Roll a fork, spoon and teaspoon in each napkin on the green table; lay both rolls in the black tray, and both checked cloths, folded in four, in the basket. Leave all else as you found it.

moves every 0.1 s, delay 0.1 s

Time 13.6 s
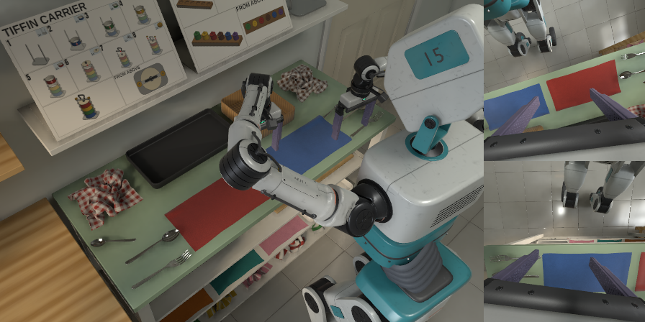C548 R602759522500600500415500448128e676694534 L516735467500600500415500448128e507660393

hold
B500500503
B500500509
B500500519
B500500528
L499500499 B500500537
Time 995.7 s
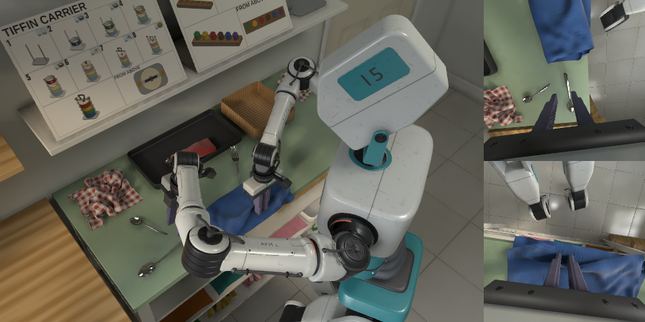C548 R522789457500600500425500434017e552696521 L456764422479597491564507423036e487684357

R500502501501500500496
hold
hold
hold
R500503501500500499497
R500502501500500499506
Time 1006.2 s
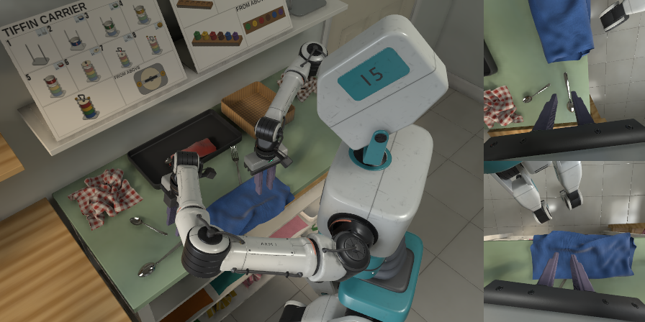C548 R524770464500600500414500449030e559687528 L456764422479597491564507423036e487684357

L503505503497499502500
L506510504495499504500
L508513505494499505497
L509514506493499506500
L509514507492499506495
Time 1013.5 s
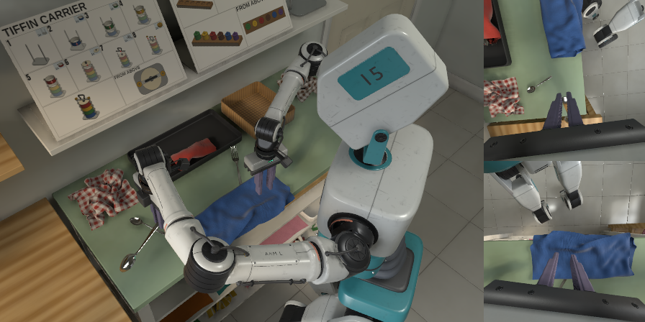C548 R524770464500600500414500449030e559687528 L449746415497600504567505426012e489682347

L494486495505500495500
L494487496504500496500
L495491496503500497500
L498494498502500498500
L499497499
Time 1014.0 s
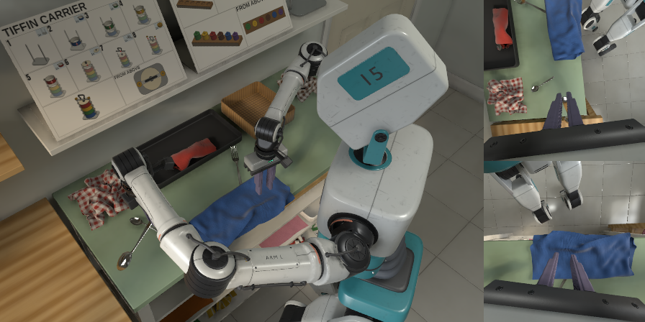C548 R524770464500600500414500449030e559687528 L446739412505599513567506426012e490682345

hold
hold
hold
R499500503500501500500 L501500501501499501500
R497500506500502500500 L503499502502497501500
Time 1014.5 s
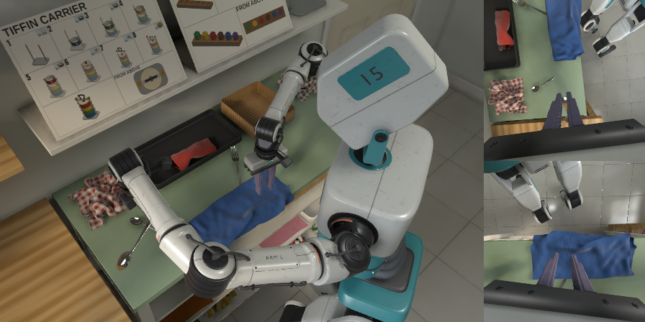C548 R524770464500600500414500449030e559687528 L446738412505599514567507426012e490682345

R495499512500503500500 L504497503503494501500
R494498517500504500500 L506497504504491501500
R493498521500505500500 L508496505505489502500
R492497524500505500497 L509496506506487503500
R492497525500506500500 L510495507506486503500e509497482
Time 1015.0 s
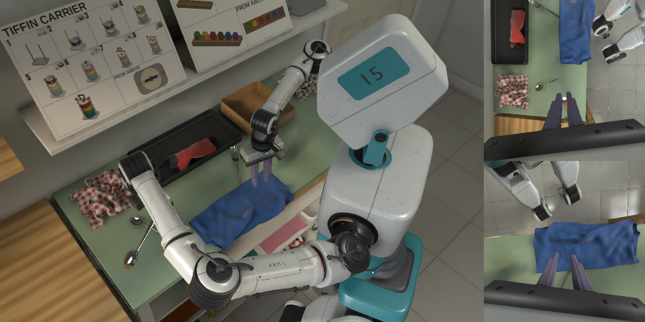C548 R520769472500600500411500455030e563688532 L449736414500598522578514438012e492682340

R491498525501506500500 L510495507506486502500
R491498525501506500500e510497507 L510495506507486502500
R490498525500506500500 L509495506507486502500
R490500522500505500500 L509496507507486502500
R490503520500505500500 L510497508508486502500
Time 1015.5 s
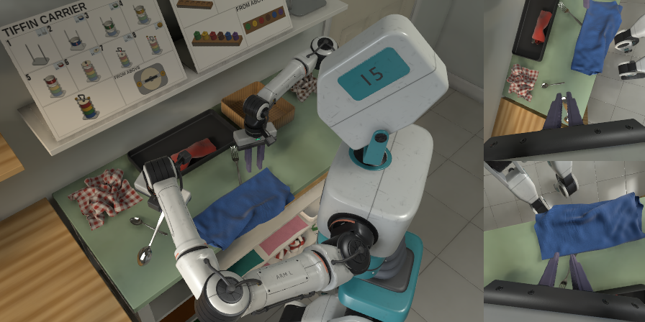C548 R515768486500600500406500465027e569688536 L454734418488594532590524464012e496682330

R490506517501505500500 L510498507508487501500
R489507515501504501500 L510498507509487501500
R489509514500503501500 L511499509509488501500
R489509513500503500497 L511500509510488501500
R488509513500504500500 L510500509510487501500
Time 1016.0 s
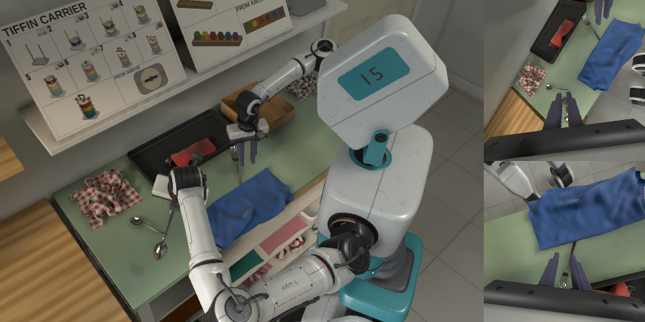C548 R510772495500600500404500473027e570691538 L460733422476587543595530492012e500684323

R488509513501504500500 L510501508510488500500
R489510513501503500500 L510501508510488500500
R489509512500503500500 L510501508510488500500
R490508511500503501500 L509500507508490500500e504498496
R492507510500503501500 L508500505506492500500e503498497
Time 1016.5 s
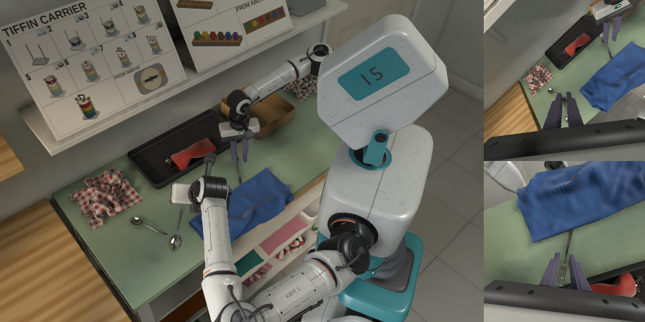C548 R503777502501600500402501479024e568694537 L466733427464578551593530520012e502687318

R494505507 L505499504505494501500
R496502504500501500500 L503500502503496500500
R498501502 L501500501
hold
hold
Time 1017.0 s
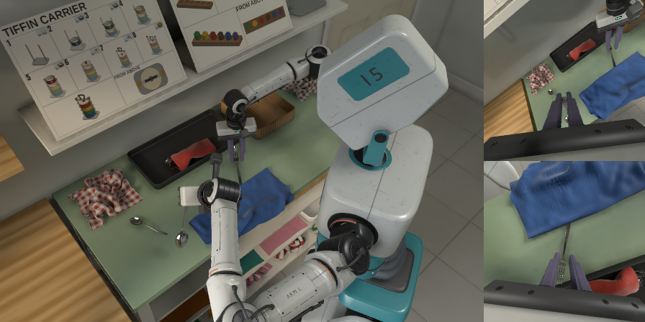C548 R501779505500600500402500482024e567696537 L468733428459575553591529529012e503686318

hold
hold
R501500501 L501500501500500501500 B500500502
R502500502500501500500 L501500502 B500500504
R502500502 L500500503500501500500 B500500506
R503500503500501500500 L500500504 B500500508
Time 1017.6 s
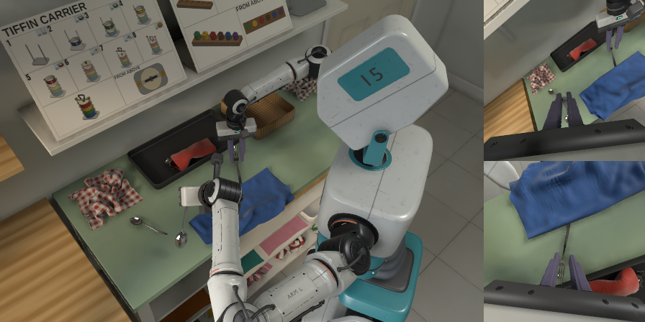C548 R501779504500600500402500482024e567696537 L468733428459574553591530530012e503686318

R504500504500501500500 L500500506500501500500 B500500511
R505499506500502500500 L501499507500502500500 B500500513
R506499507500502500500 L501499509500502500500 B500500514
R508500508500502500500 L501500511500502500500 B500500515
R509501510500503500500e509496506 L501500513500503500500 B500500517
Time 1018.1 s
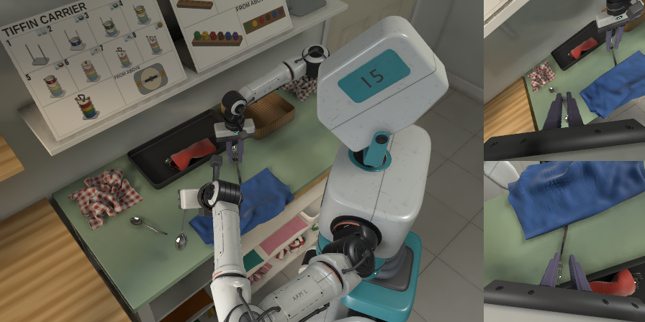C548 R500778503500600500402500480024e565696537 L467733426458574552590529531012e506685316

R509500511500503500500 L501500514500503500500 B500500519
R510499511500503500500 L502500515500504500500 B500500520
R512500513500504500500 L502500517500504501500 B500500521
R513500514500504500500 L501499519501504501500 B500500522
R513500515500504500500 L502500520501504500500 B500500523
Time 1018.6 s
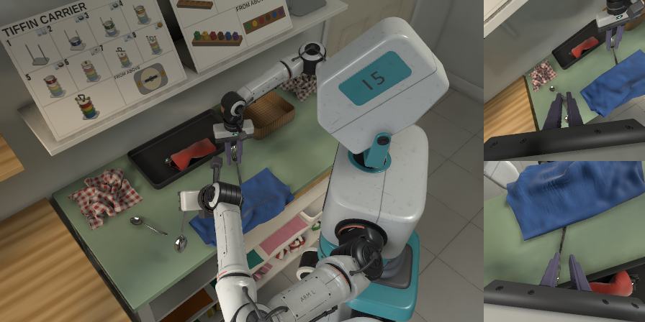C548 R499778502500600500402500479024e562695539 L467733424457574552590530532012e509683315

R513500515500505499500 L502500519500504500500 B500500523
R514500516500505499500 L502500520500505500500e492493516 B500500523
R515500516500504500500 L502500522500505500500 B500500523
R515500516500504500500 L502499521500505500500 B500500523
R514500516501505500500 L502499521500505500500 B500500523
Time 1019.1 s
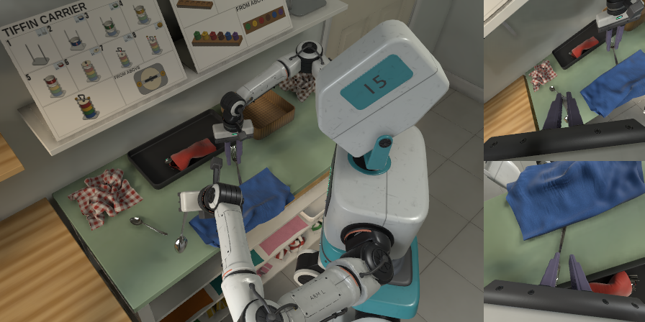C548 R498778502500600500402500479024e560695542 L467733424457574552590529532012e513680316

R514500516501505500500 L502500521500504500500 B500500523
R514500515500505500500 L502500521500504500500 B500500523
R514500516500505500500 L502500521500505500500 B500500521
R514500516500504499500 L501500520500505500500 B500500520
R513500515500504499500 L502500520500504500500 B500500519
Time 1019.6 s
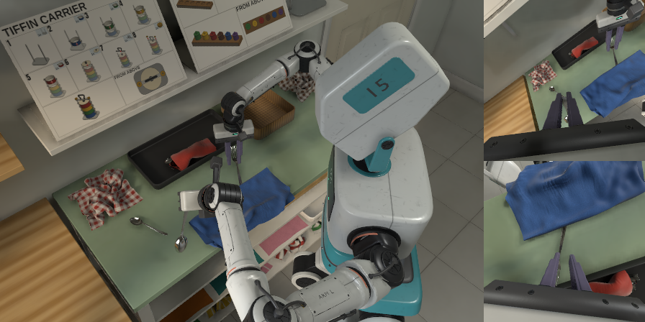C548 R499778502500600501402500480024e559696544 L467733425458574552590529531012e516679317

R513501514500504500500 L502500519501504501500e494496513 B500500518
R512501513500504500500 L502499517501504501500 B500500516
R512500512500504500500 L501499515500503500500 B500500514
R510500511500503500500e512499505 L501500515500503500500 B500500513
R509500510500503500500 L501500514500503500500 B500500511
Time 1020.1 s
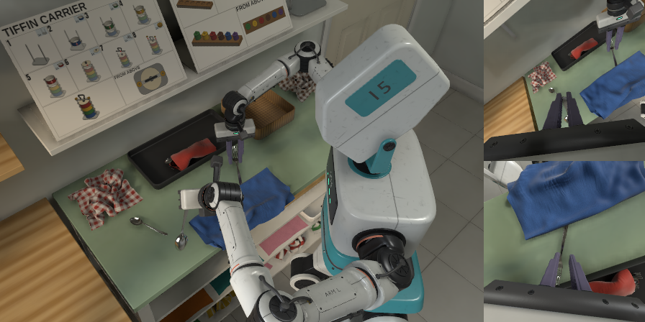C548 R500779503500600500402500481024e559698547 L467733426458574552590529531012e518678319

R507499509 L501500511500503500500 B500500509
R507500508500502499500 L501500510500502500500 B500500507
R506500506500502499500 L501500509500502500500 B500500504
R505500505500502500500 L501500506 B500500502
R504500504 L501500505500501500500
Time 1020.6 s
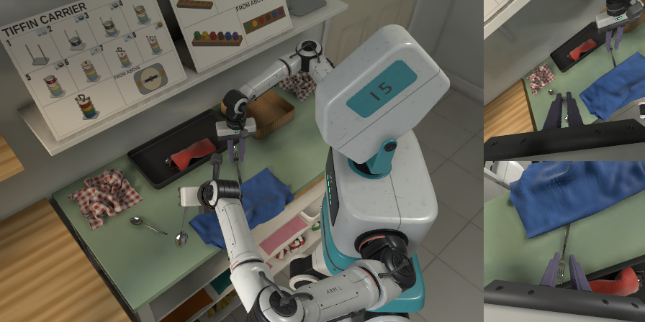C548 R501778505500600500402500482024e561698548 L468733428459574553591529529012e519678321

R502500503 L500499504
R501500502 L500500502
R501500501 L500500501
hold
hold
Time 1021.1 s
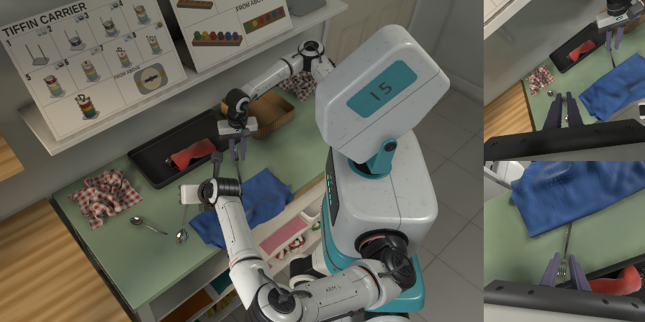C548 R502778506500600500402500483024e563699549 L468733430459574554591529529012e518678322

L500500500
Le505486503
Le510473507
Le513467510
Le514467513
Le514469515
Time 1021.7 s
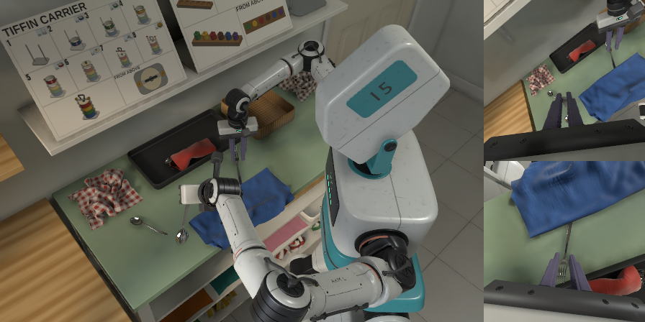C548 R502778506500600500402500483024e563699549 L468733430459574554591529529012e522668325

Le514471517
Le515473518
Le514476519
Le513480518
Le512483518
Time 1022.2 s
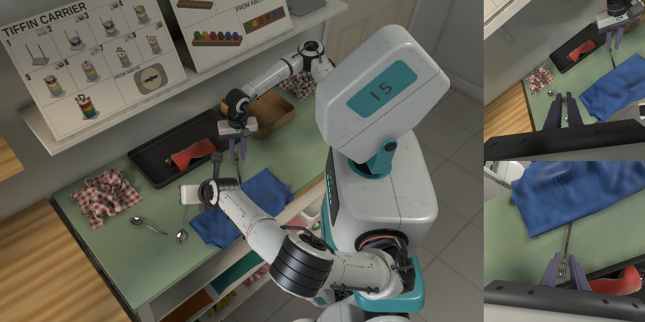C548 R502779506500600500402500483024e562699549 L468733430459574554591529529012e530653334

Le511485517
Le509488515
Le508490513
L501500500e507492510
L503501501502499501500e505495506
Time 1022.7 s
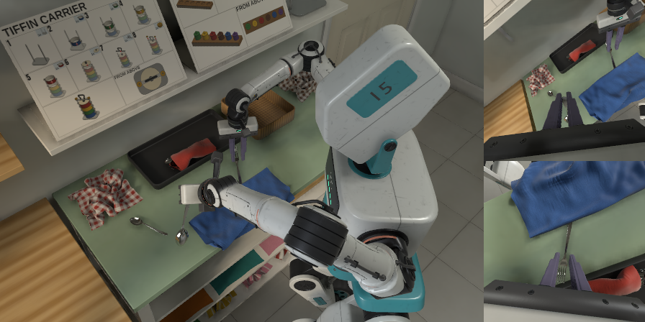C548 R502778506500600500402500483024e562699549 L468733430459574554591529529012e535646342

L505501503505498502500e506495505
L507502505508497502500e507493508
L510502507510497501500e506495506
L509501506509498501500e501499500
L505501503506497502500e497503495
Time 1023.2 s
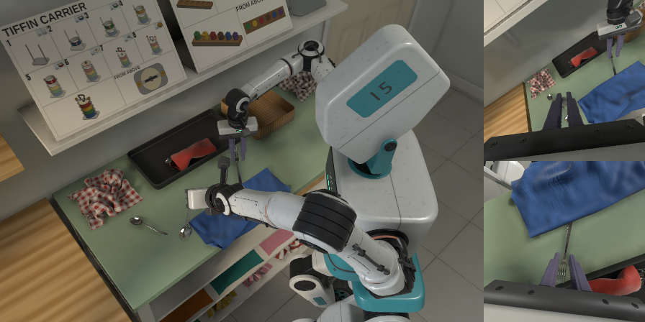C548 R502779506500600500402500483024e563699549 L471734432455566560589528536012e538642346

L504502501506497503500e495505493
L506504501507497502500e493507492
L508503504510496502500e489510490
L511502507513495503500e485515489
L514503507515494504500e480520489
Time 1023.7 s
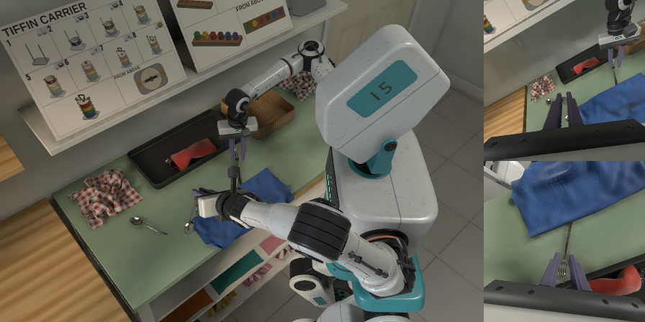C548 R502778506500600500402500483024e563698549 L474735434449555566586525545012e535645342

L514503507515494504500e475527489
L514503507515495504500
L515504506514496504500e472537492
L516505506514498504500e472544491
L517506506513498503500e473550491
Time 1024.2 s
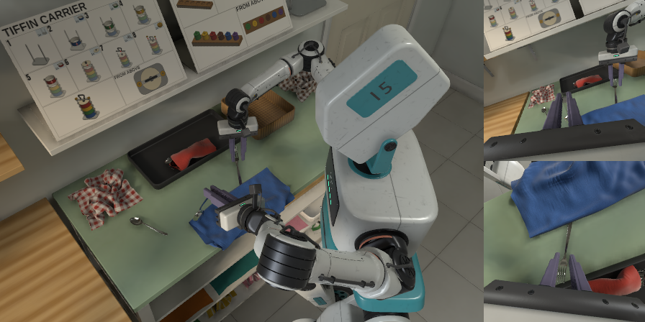C548 R502778506500600500402500483024e563699549 L482737437439532572579517559012e522661337

L518507506513499503500e475554493
L519508505512499503500e479556495
L519509505512499503500e483557497
L518509505511500503500e489556497
L516509504510500502500e495554497
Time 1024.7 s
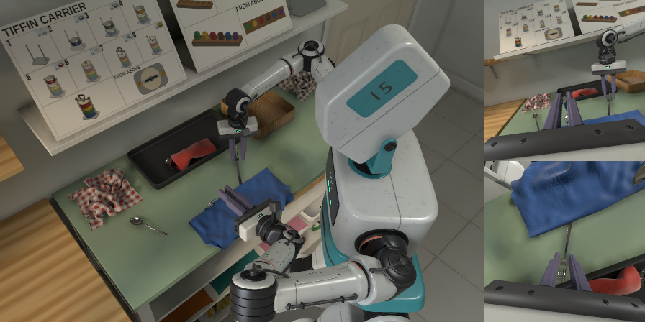C548 R502778506500600500402500483024e563698549 L492741440435511576576506564012e509690334

Re500500500 L513509503508500502500e499547497
L509510502506500501500e502538498
L505511501503500501500e503527499
L502510501e503518498
L501509500e504515495
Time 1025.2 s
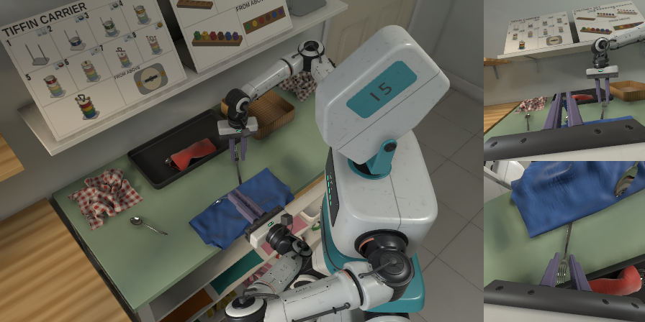C548 R502778506500600500402500483024e563698549 L498747442435499576576500565012e509713333

L500507500e504513495
L500504500501500500500e503510496
L500502500e502506497
hold
hold
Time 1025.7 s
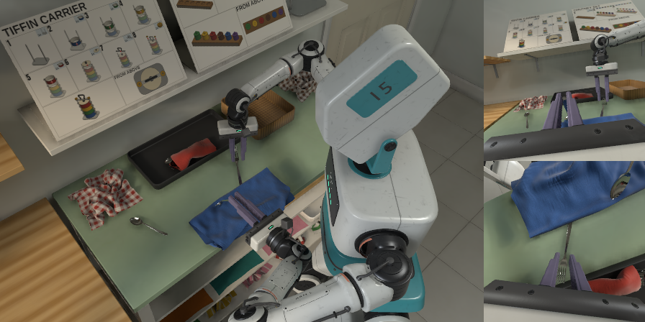C548 R502778506500600500402500483024e562698549 L499750442435498576576500565012e510719331

hold
L500501499
L501503499499500499500
L503505498e502505496
L504506496498500499500e504507493
L504508495498500498500e505508491
